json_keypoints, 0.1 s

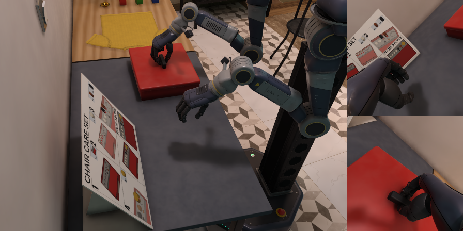R 426 -291 866, 0 -2 -100, 100 3 0, 13, tips 15 31 125, 23 58 126, 6 59 125, -10 43 56, -22 42 51. L 399 108 911, 11 -2 -99, -97 20 -11, 30, tips 15 -24 124, 21 -69 125, 4 -69 126, -13 -70 122, -27 -72 109. Base. Camera 631 850 1633, -16 -71 -69, -98 20 3
{"right": {"points": [425.9, -289.5, 985.5, 409.7, -291.9, 865.5, 442.5, -290.8, 865.5], "thumb": [14.9, 30.9, 124.6], "index": [23.2, 58.5, 125.8], "middle": [6.3, 58.9, 125.3], "ring": [-9.9, 42.6, 56.1], "little": [-22.0, 42.3, 50.9]}, "left": {"points": [386.8, 110.6, 1029.9, 375.2, 112.7, 907.9, 423.7, 102.9, 913.3], "thumb": [15.2, -24.5, 124.1], "index": [21.1, -69.3, 125.2], "middle": [4.1, -69.2, 125.7], "ring": [-12.6, -70.2, 122.1], "little": [-27.4, -71.6, 108.8]}, "base": [0.0, 0.0, 0.000]}

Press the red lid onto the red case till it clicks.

{"right": {"points": [426.9, -290.6, 981.9, 415.8, -291.8, 862.0, 435.9, -291.2, 861.8], "thumb": [17.9, 49.9, 118.6], "index": [21.5, 48.4, 122.3], "middle": [5.7, 50.1, 121.3], "ring": [-10.0, 42.9, 56.1], "little": [-21.6, 42.3, 50.7]}, "left": {"points": [386.9, 110.5, 1029.8, 375.2, 112.7, 907.9, 423.9, 102.8, 913.2], "thumb": [15.0, -23.4, 124.7], "index": [21.2, -69.2, 125.2], "ring": [-12.6, -70.3, 122.1], "little": [-27.3, -71.7, 108.8]}, "base": [0.1, 0.0, 0.000]}
